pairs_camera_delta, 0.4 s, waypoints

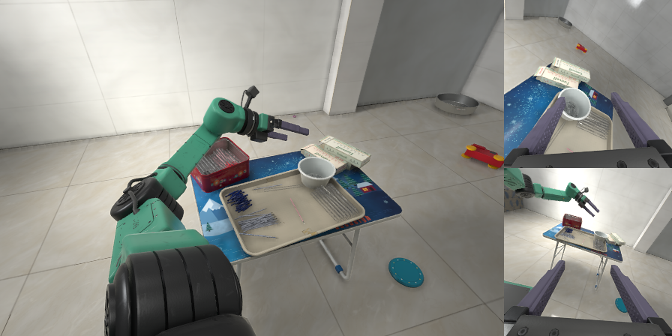R 366 254 255, -38 -31 87, 88 -42 23, 80. L 119 -95 736, 85 13 51, 52 -7 -85, 80. Camera 1048, 0 -79 -61

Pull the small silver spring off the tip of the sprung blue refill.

R: position x=+0 y=+0 z=+0 rotation rx=+0.1 ry=+0.0 rz=+0.0 | L: position x=-52 y=+48 z=+27 rotation rx=+13.6 ry=-1.5 rz=+33.0
